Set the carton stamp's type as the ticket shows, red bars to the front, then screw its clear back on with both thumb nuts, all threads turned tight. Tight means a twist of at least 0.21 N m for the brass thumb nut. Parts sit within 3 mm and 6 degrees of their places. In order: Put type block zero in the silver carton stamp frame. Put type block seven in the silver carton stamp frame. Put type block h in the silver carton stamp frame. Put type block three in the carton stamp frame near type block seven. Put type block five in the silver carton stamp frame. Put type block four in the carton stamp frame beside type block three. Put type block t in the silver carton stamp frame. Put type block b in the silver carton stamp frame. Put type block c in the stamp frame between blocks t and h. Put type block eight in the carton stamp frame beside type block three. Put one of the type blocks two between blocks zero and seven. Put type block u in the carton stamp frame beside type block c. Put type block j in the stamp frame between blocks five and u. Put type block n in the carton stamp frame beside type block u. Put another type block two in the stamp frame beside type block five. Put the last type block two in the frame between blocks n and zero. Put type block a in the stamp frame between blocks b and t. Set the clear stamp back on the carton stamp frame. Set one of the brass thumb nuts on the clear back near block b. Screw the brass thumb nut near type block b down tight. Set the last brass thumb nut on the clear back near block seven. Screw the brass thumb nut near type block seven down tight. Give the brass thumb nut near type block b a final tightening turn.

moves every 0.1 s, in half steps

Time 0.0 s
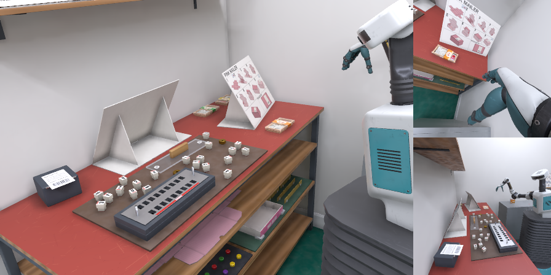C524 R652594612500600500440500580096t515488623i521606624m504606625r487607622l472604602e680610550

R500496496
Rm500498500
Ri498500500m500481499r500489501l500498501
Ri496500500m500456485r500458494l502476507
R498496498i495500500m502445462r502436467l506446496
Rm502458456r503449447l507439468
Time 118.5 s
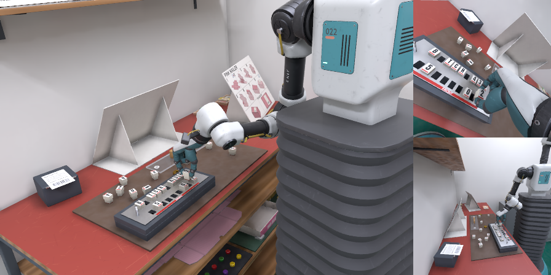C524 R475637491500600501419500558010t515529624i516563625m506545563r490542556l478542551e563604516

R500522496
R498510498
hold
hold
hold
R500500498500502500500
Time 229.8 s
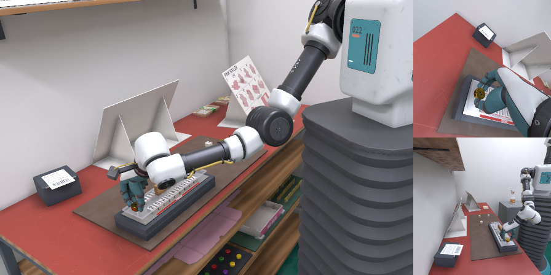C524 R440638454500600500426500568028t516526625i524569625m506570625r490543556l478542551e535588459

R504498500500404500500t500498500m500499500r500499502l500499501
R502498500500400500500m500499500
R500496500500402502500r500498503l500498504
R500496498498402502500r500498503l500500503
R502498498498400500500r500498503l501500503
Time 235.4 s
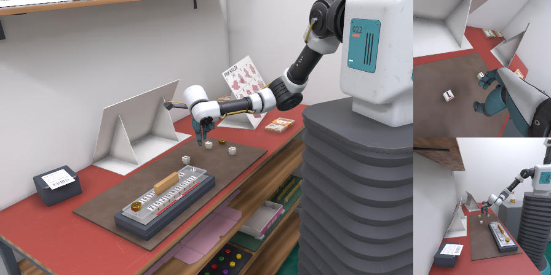C524 R487635553500600501516499599040t515519624i524575625m506574625r490541566l478540559e563589540

R562522615500520500500
R562522613498520500500
R561524606498520500500
R551522589498518500500
R536518563500512500500
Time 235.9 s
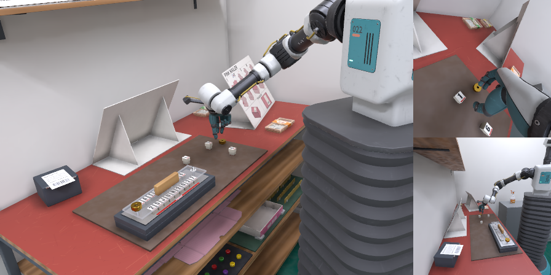C524 R503643581500600500533500595040t515519624i524575625m506574625r490541566l478540559e568559564

R521512539500508500500
R512506520
hold
hold
R502496498
hold
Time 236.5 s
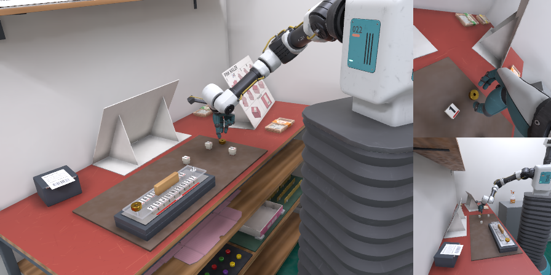C524 R506645587500600499536501593040t515519624i524575625m506574625r490541566l478540559e568556565

hold
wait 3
R498496498
hold
hold
hold
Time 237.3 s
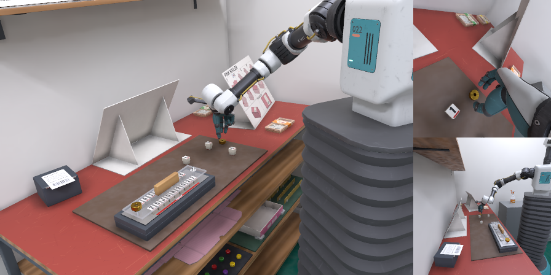C524 R505645587500600499536501593040t515519624i524575625m506574625r490541566l478540559e568557565

R500512500
R498528504
R500536502
R500532498t500505500i500495500m500495500
R500524496i500490500m500491500
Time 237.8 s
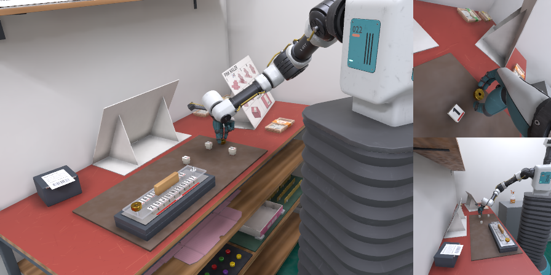C524 R505653587500600499536501593036t515521624i524572625m506572625r490541566l478540559e571570559

R500514496i500494500m500496500
R500504498t500504500i500495500m500501500
hold
Rt500504500
Rt500501500i499500500m500499500
Rt500505499i499497500m500497500r500500499l501500499
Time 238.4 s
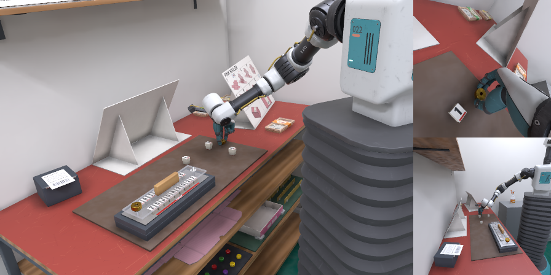C524 R505654588500600499536501593027t515526624i524566625m506571625r490541566l478540559e571574557

Rt501509498i499495499m500495499r500500497l501500497
Rt501510497i499494498m500495498
Rt501511497i499492498m500494499r500500497
Rt501511497r500500497l500500498
R500480498l500500498
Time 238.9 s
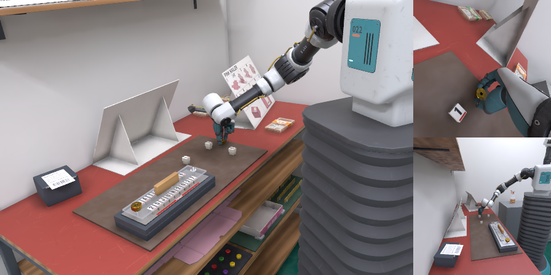C524 R505655588500600499536500593023t515528624i524566625m506566625r490541562l479540556e571574557

R500450498t500508498i499494498m500498499r500500497l501501498
R492440485502488500500t500509498i499493498m500497499r500500497l501501498
R481454459500468500500l500501498
R469472430500444500500t501510498r500501497l500500498
R455478406500422500500t502512497i499492498m499496498l500500498
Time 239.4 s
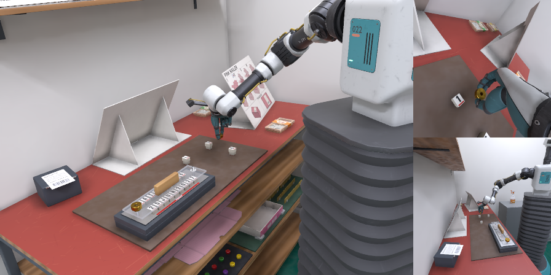C524 R502645581500600500515500599023t514528624i524565625m507567625r490541558l479541553e570559565

R451480391500410500500t502513497m499495498l500501498
R451482391500406500500i499491498r499501499
R451484393498406500500
R451484395498404500500
R454484399500404500500
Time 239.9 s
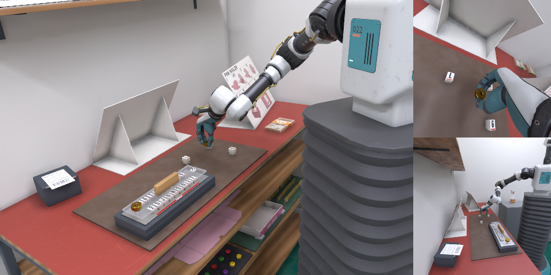C524 R489641554501600500438500578022t515528624i524565626m506566624r490542556l478542551e575562563

R458484404500404502500
R463484411498404502500
R466484415498402500500
R471484428498410500500
R477486441498422502500
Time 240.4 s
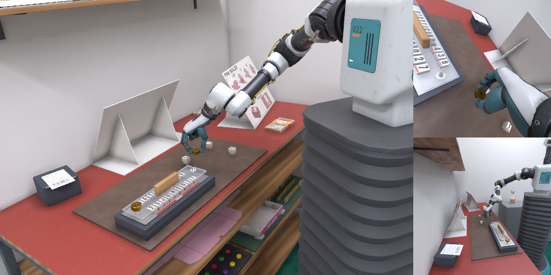C524 R480637532501600500400501505022t515528624i524565626m506566624r490542556l478542551e571559565

R482486449498428502500
R485488456500434502500
R489488462500438500500
R490490467500442500500
R492488469500442500500
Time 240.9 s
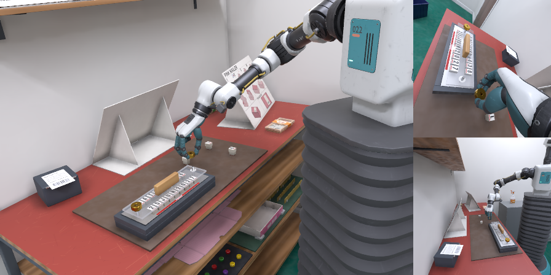C524 R476635521500600500414500449022t515528624i524565626m506566624r490542556l478542551e566558564

R496488469500440500500
R498488471500438500500
R500488472500434500500
R502486470498426498500
R504484468498416498500
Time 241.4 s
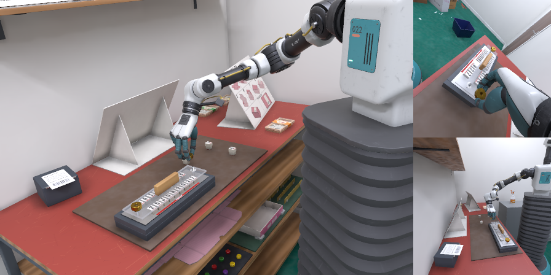C524 R476633515500600500456501410022t515528624i524565626m506566624r490542556l478542551e559566558

R506484469498408500500
R508484471500406500500
R509484475500408500500
R511488479502414500500
R510496485502434498500
